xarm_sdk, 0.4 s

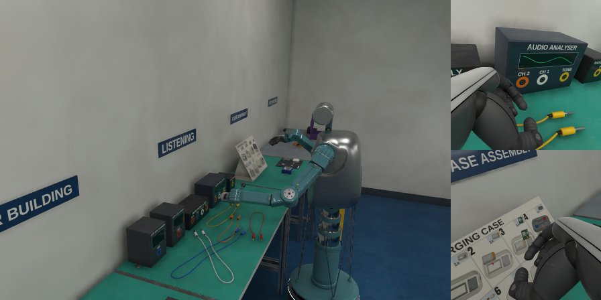R 521 -382 1086, 73 42 -55, 50 -87 0, 7, tips 18 31 106, 18 63 108, 6 44 74. L 557 333 896, -7 -76 -64, -100 9 0, 7, tips 18 -31 106, 18 -63 107, 6 -44 75. Base. Camera -89 2051 1710, 36 -90 -26, -93 -38 1
right.set_servo_cartesian([521.4, -382.0, 1086.2, -179.8, -56.9, 29.8])
right.set_gripper_position(65)
right.move_thumb(17.9, 30.9, 106.0)
right.move_index(18.1, 62.9, 107.5)
right.move_middle(6.2, 43.5, 74.3)
left.set_servo_cartesian([556.6, 332.6, 895.9, 179.8, -50.1, -94.9])
left.set_gripper_position(62)
left.move_thumb(18.1, -31.3, 106.2)
left.move_index(18.0, -63.0, 107.2)
left.move_middle(6.3, -43.6, 74.6)
base.move(0.0, 0.0, 0.0)

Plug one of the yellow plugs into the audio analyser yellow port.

right.set_servo_cartesian([521.3, -382.5, 1085.7, -179.7, -56.9, 29.8])
right.set_gripper_position(68)
right.move_thumb(18.2, 30.5, 106.6)
right.move_index(18.0, 63.0, 107.6)
right.move_middle(5.4, 43.8, 74.1)
left.set_servo_cartesian([552.7, 292.9, 867.7, 180.0, -41.8, -96.9])
left.set_gripper_position(66)
left.move_thumb(18.1, -31.2, 106.2)
left.move_index(17.9, -63.2, 107.3)
left.move_middle(6.3, -44.3, 74.5)
base.move(0.1, -0.2, 0.0)
